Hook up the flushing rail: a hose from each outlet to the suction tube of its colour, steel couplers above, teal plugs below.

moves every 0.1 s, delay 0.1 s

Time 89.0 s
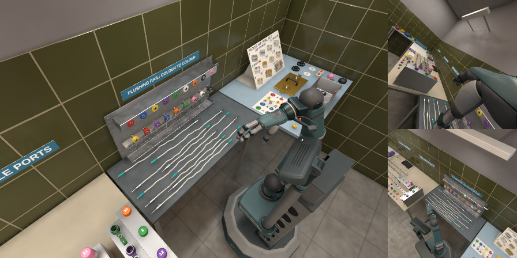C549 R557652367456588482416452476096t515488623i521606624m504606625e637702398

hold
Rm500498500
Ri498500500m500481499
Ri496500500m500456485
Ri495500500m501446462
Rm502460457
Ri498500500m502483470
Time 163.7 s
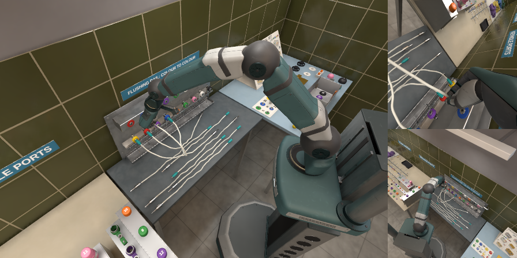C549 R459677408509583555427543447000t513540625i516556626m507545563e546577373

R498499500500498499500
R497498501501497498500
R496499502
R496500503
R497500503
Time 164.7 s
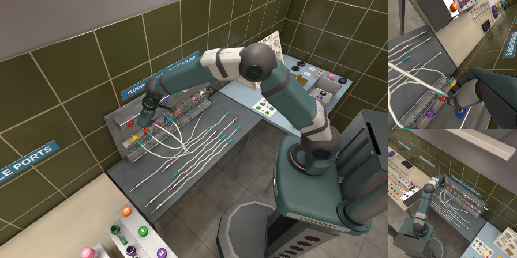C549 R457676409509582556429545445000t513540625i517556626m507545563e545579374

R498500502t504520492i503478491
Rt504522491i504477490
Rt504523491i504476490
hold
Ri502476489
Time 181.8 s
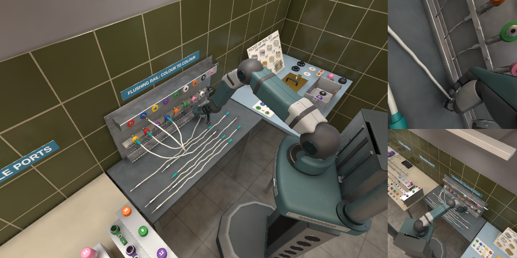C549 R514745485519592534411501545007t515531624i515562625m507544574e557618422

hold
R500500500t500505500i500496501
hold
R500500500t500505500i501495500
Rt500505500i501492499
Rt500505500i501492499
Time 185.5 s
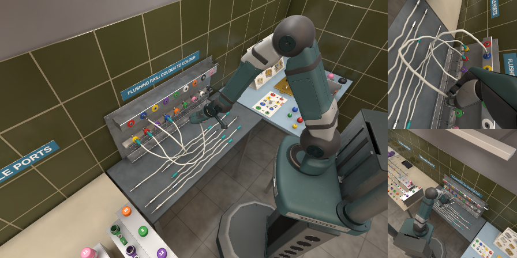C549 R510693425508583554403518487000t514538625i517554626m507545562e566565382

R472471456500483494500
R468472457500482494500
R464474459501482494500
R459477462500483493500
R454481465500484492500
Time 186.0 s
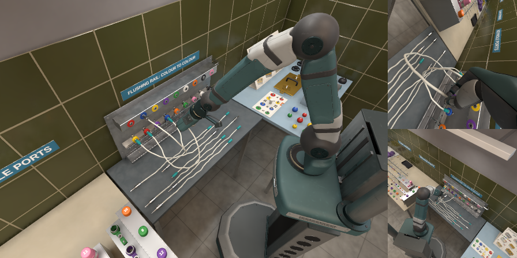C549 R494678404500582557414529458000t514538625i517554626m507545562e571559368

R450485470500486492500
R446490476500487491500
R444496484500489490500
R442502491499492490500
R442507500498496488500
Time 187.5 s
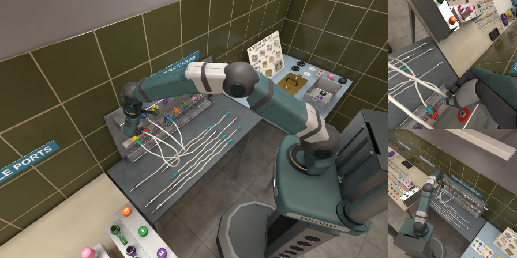C549 R447676396515583554442552437000t514538625i518554626m507545562e535590370

Rt501512496i500489496m500500501
Rt502513496i501488496
Rt502514495i501486495
hold
hold
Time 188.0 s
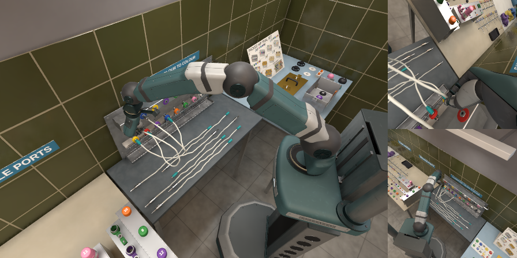C549 R447676396515583554442552437000t513537625i516554626m507545563e535590370

hold
hold
R500501500500503503500
R500502499500505506500
R500503499500507510500
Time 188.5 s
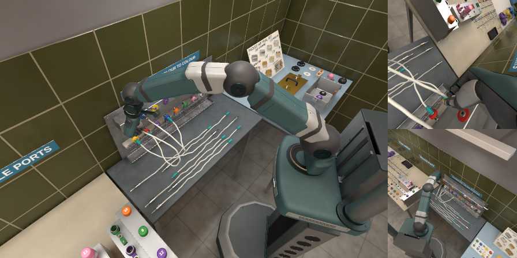C549 R446677396514583553439550439000t513537625i516553626m507545563e535589370

R500503499500508511500
R500503499499508510500
R500502499499505507500
R498501501500503504500
R497500502
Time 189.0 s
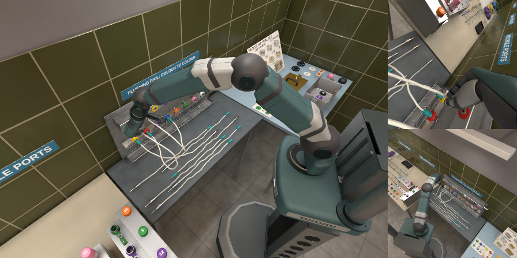C549 R446678396507585552425539446000t513537625i516553626m507545563e539583369

R496500503
R496500503
hold
R500499501
hold
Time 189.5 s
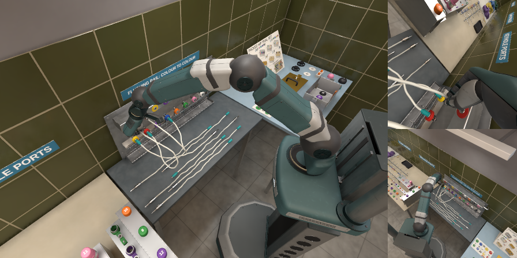C549 R444678397507585552425539447000t513537625i516553626m507545563e539585369

hold
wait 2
R499499500
R499498500
R499497500
R499497499
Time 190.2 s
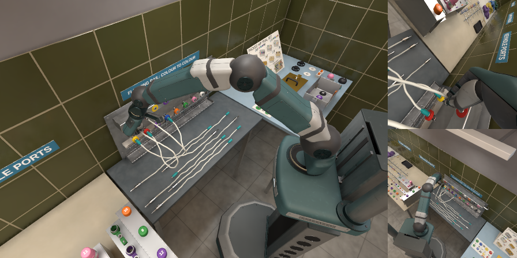C549 R444678397507585552425539447000t513537625i516553626m507545563e539585369

R498497500
R496498503501500502500
R493499507501500503500
R492500508501500502500t503512497i502490497m500499501
R491500510t502512497m500499502
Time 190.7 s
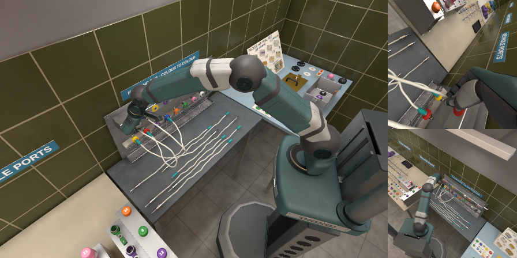C549 R442677398505585552424537447000t514537625i516553626m507545563e538585370

R491501511500501501500m500499503
R491500511m500500503
R489500513500501501500m500500503
R487501514
Rm500500502
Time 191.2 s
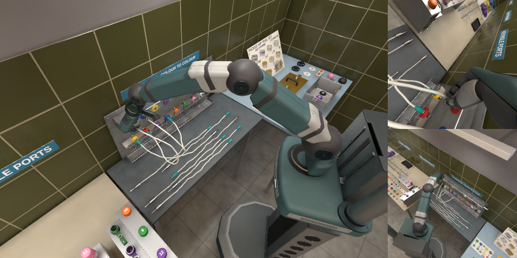C549 R440676401506585552423537448000t515536626i518553626m507544567e536589371

hold
hold
hold
hold
R498501505
R500501502
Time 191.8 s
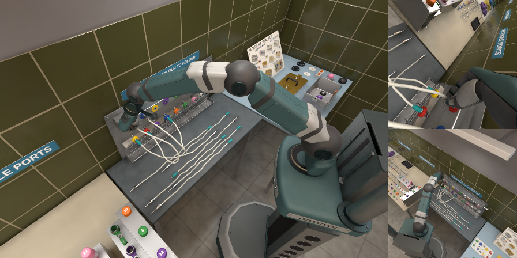C549 R439676402506585552423537448000t515536626i518552626m507544569e535590372

R502501499500499501500
R504501497
R504501498
R503501498
R502501498
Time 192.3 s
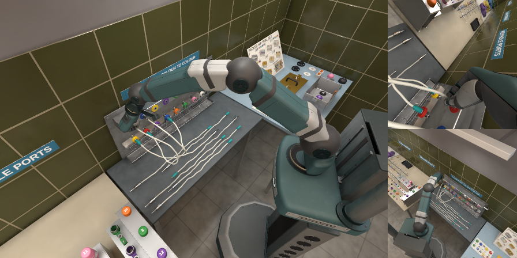C549 R439677401505585553423536448000t514537626i517553626m507544569e537587371

hold
Ri501490497m500499501
Rt502507497i500494498m500499502
Rt502500498i499502499m500500504
Rt502495499i499508499m500500504
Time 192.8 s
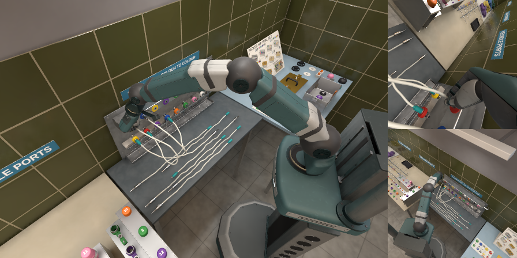C549 R440677401505585553423536448000t513537625i516553626m507543570e537587371

Rt502494499i499510499
R501500500t502494500i499509498
Rt501497500i500505500
R500500501i500501500
R500499500t500501500
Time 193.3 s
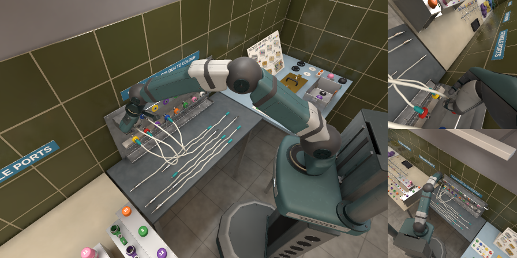C549 R440677400505585553423537448008t515531624i515563625m507543574e537587371

R501493496500499500500i500499500
R501488493
R500487498
R499491505500501500500
R499496507
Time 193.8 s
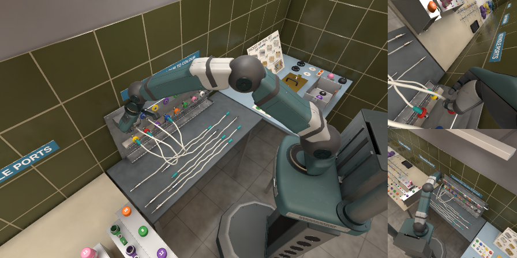C549 R440673399504585553423537447007t515531624i516562625m507543574e538585370

hold
hold
hold
Rt500499501i500502501
Rt500490502i499513502
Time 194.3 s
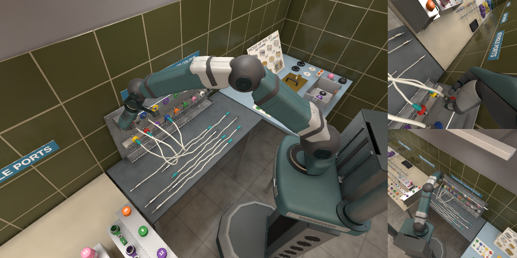C549 R440672401505585553423537448006t515531624i516562625m507543574e538586371

Rt500475502i499528502
Rt500464499i500536498
Rt500467497i501529496
hold
hold
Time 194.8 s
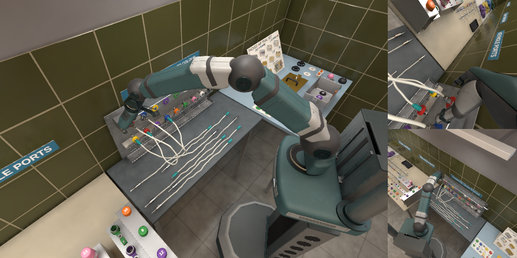C549 R440672401505585553423537448060t515497625i515600625m507543574e538586371

hold
hold
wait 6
R505504490498504501500t500513501i499486501
R511510479495508503500t500516501i499483499
R518516469493511505500t500514498i500486495
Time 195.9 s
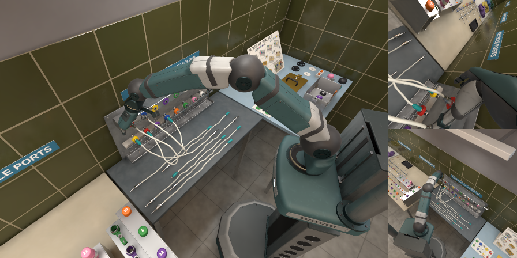C549 R441673399505586551422536449066t515491624i515601625m507543574e539585370

R523522464492514507500t500510493i501486483
R525526463491515507500t500511486i501489485
R527529465490515507500t500510485i501490490
R528532467490514506500t501511489i501490497
R529534469489514506500t501511495i501488500
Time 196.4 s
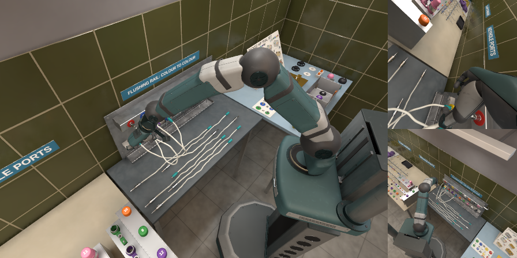C549 R452685381506593536408519466031t516514612i516576608m507543574e544577364

R530535471489514506500t501509498i501490500
R531537475489514506500t501509500
R531539478489513505500
R531541480489514505500t501505500
R531541484489514505500t500497499i501497499
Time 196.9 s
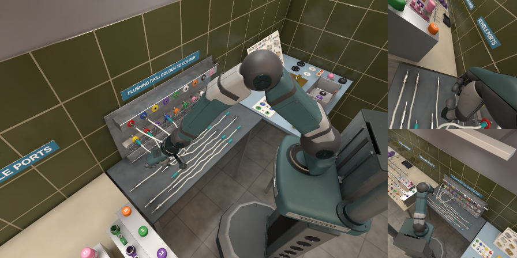C549 R469704367502599516401504488010t517528607i518563608m507543574e544577360

R532541488489514505500t500499500i500499500
R530541493489514505500t500501499i500497499
R528540497489515505500t501507497i501494497m500500497
R525537503489515504500t500501499i500499499m499500500
R522534509490515504500t500500501i499503501
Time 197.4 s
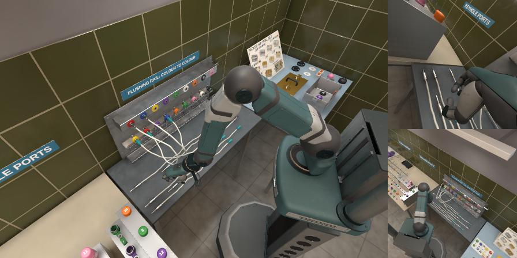C549 R484726361495600496401495515006t518531605i518559606m507543573e534589361

R517529515491516503500m500500502
R512525521491517502500t500500501
R506518528492517502500
R500512534493517502500
R493505540493517501500
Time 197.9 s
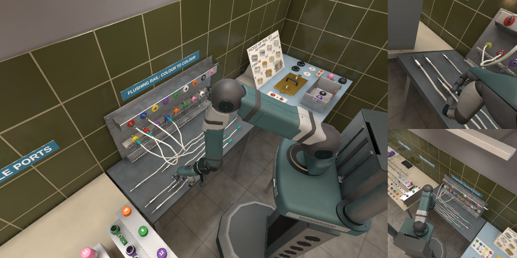C549 R492740369486597482410496544007t518531606i518562607m506543574e528603369

R488499543494516500500
R488494538496513500500
R490493529497509500500
R495496516
R498498507
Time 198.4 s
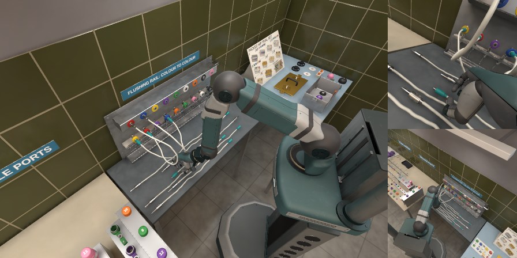C549 R486740387480595477425500566007t518531606i518562607m506543574e530603379

R500499502500500500500
hold
hold
hold
R495505495500498500500
R491510491501497500500t500503499i500497499m500500499
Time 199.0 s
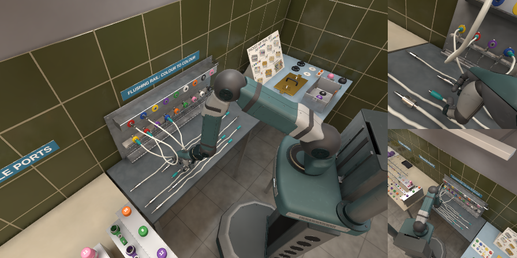C549 R486739389480595477426501567007t518531606i518562607m506543574e531603380

R489513489501496500500t500501500i500500501m499500500
R490514489500496500500t501504498i501496498m500500499
R493513493t500499500i500500501m500500501
R497512497500499500500t500503499i500496499m500500499
R499508499t500499501i500501501m500500501
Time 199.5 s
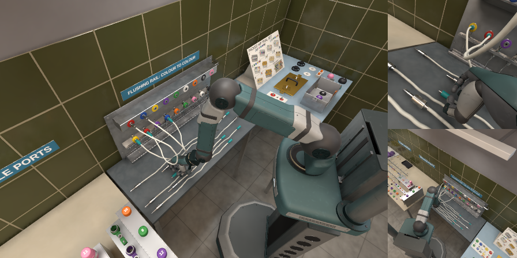C549 R481746384481595477422500562003t518534605i518560607m506543573e528609378

R500503500
R497500503
R496499506500501500500
R500500508500502500500
R506501509500502500500
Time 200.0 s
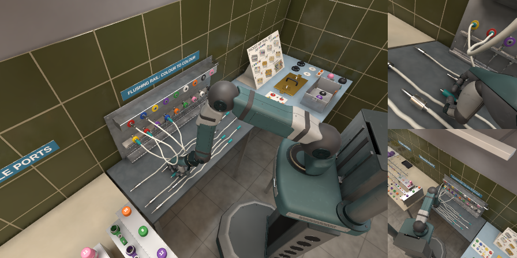C549 R480748385481595477422500563004t518533606i518561608m506543574e527611378

R507503506
R504505501
R501507499
R501506500
R501504500
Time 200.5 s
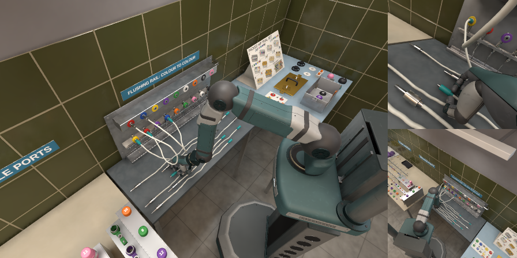C549 R482750387481595477423500564004t518533606i518561608m506543574e527613380

hold
Rt499499501
Ri499500500
Rt499504501i500495500
hold
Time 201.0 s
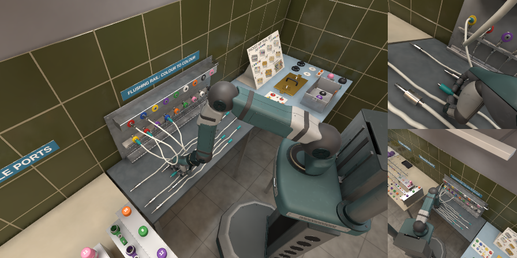C549 R482750387481595477423500564004t518534605i518561608m506543574e527613380

Rt500502501i501495500
Rt500498500i501495500
Rt500499500i500499500
Rt501510495i502491494m500500498
Rt502521489i504483487m500500497
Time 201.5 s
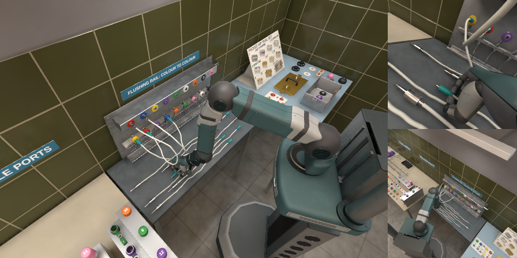C549 R482750387481595477423500564000t518534606i519555608m506543574e527613380

Rt503526483i505478482m500500497
Rt503525484m500500497
Rm500500497
Rm500500497
Ri505478483m500500497
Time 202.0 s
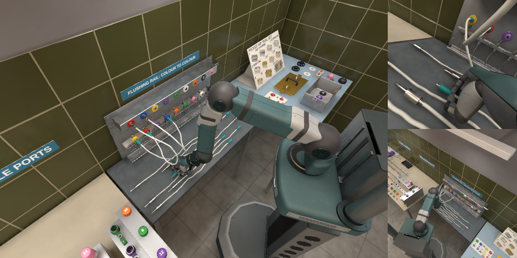C549 R482750387481595477423500564000t519537604i519553606m506543570e527613380

R499501501m500500497
R499498501
R499493500m500500497
R499485500
R499479500t503525483i505477482m500501498
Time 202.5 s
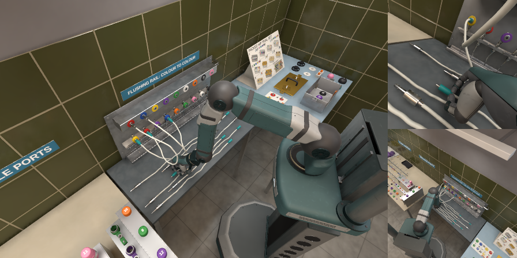C549 R482749387481596477423500564000t518538605i519553607m506543565e527612380

R500479500
R500483500
R500490500t504525482i506476481m500501499
hold
hold
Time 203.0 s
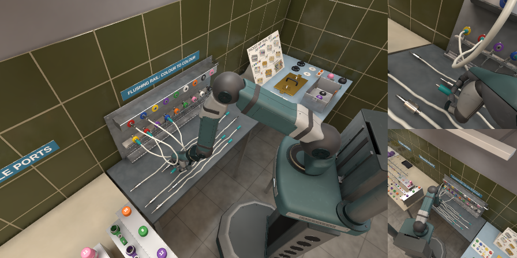C549 R482740387481595477423500564000t518538605i519554607m506545563e530604379

hold
R512502504498504501500
R526504509497509503500
R536502514495513504500
R539499518494516504500
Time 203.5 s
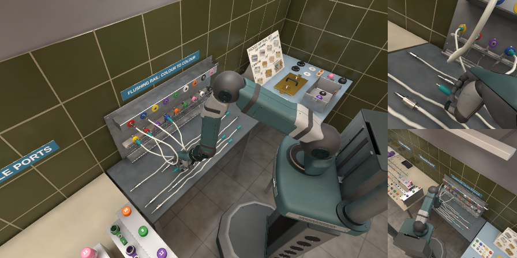C549 R487741389478595476427500569000t518538606i519553608m506545563e531604381

R537494520493517503500
R532490521493517503500
R526486521492517502500
R522483521492517502500
R517481521491517502500
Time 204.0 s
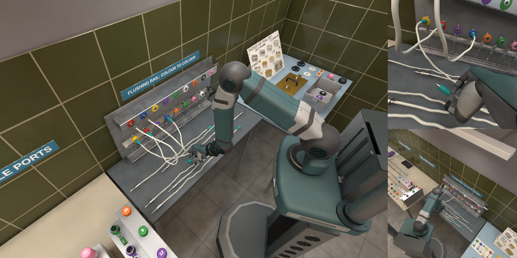C549 R504736399464590473451506587000t518538606i519553608m506545563e536601391

R513480521491517501500
R508478520491516501500
R505477519491516501500
R501477519490516501500
R497477518489515500500
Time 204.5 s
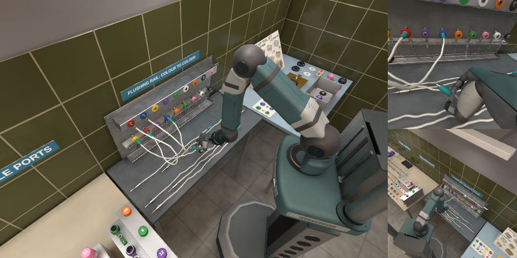C549 R509725409453584471479521595000t518538606i519553608m506545563e546589394

R492477517489515500500
R489478515489515500500
R485480514488514499500
R481481513488514498500
R477483511488514498500
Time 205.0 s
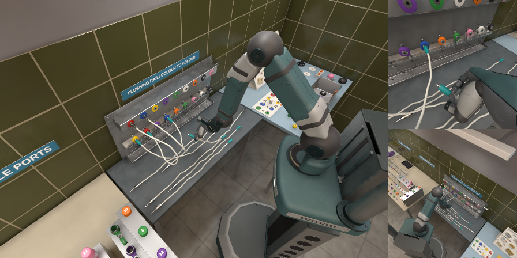C549 R504713417445577469505540591000t518538606i519553608m506545563e554578391

R474487509488514497500
R470490508488514496500
R467494506488513495500
R463498504488513494500
R460503502489513492500
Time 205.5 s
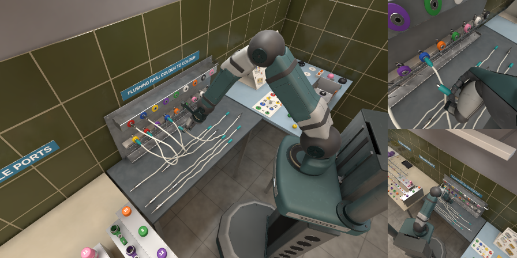C549 R489707421441574467530558576000t518538606i519553608m506545563e553578389

R458509501490512491500
R459512501491510491500
R468510503494507493500
R479505506497503496500
R490501505499501498500
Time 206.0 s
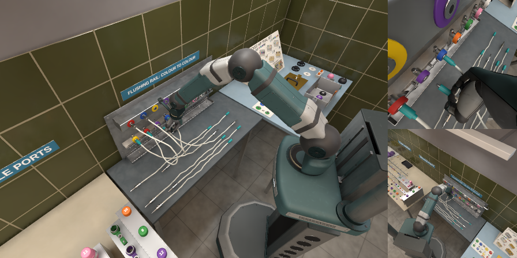C549 R469711422446577465552563557000t518538606i519553608m506545563e541592390

hold
R500500500
hold
hold
hold
R497500502499502499500
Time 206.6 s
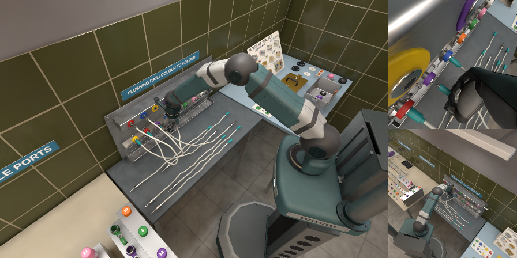C549 R467711423447577465554563556000t518538606i519553608m506545563e540595390

R495499504498504498500
R495499504
R496500503
R497500503500501500500
R497500504
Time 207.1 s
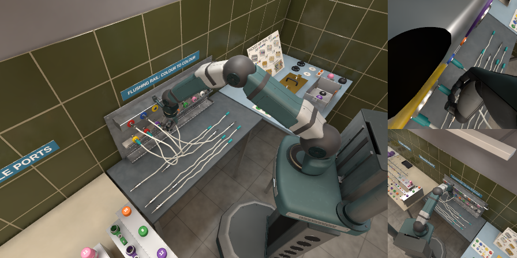C549 R465711425447578465557563553000t518538606i519553608m506545563e539597391

R495499506
R492498509
R489497511500501500500
R488497512
R489497511t505525481i506475479
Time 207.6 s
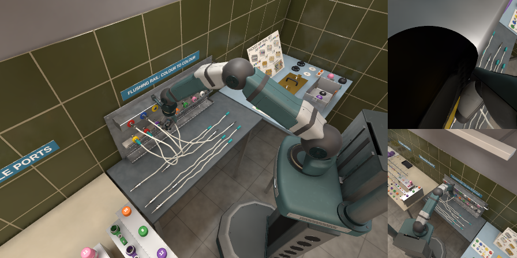C549 R463711427447578466558562552000t517539606i519554608m506545563e538600392

hold
R491498509
hold
R492498508
R494498506
R497499503
R499500500
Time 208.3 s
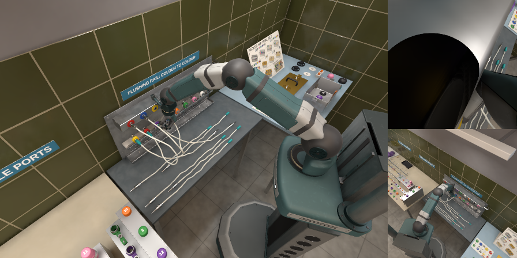C549 R463711427447578466559562552000t517539606i519554608m506545563e538601392

R501500498
R502500499500499500500
R501500498
hold
hold
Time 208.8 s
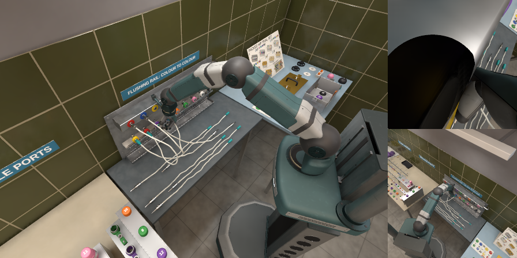C549 R463711427447578466558563552000t517539606i519553608m506545563e538599392

hold
Rt503519487i504482486m500499503
Rt502505496i501497495m500498507
Rt501494501i499508499m500499507
Rt501492503i499509500
